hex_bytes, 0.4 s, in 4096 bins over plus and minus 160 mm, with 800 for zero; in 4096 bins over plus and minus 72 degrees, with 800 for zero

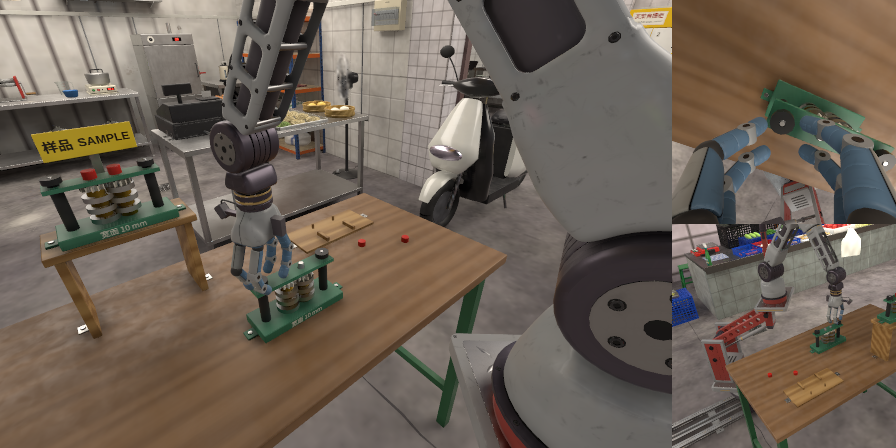R -136 383 489, 1 100 0, 44 0 90, 35, tips 18 -26 147, 18 26 147, -18 25 146, -18 -24 146. Base. Camera 516, -1 49 87, 100 2 0

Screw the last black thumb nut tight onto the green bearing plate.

83C8977FE7F48012BFB94800800800800800800800800800800800800800800800
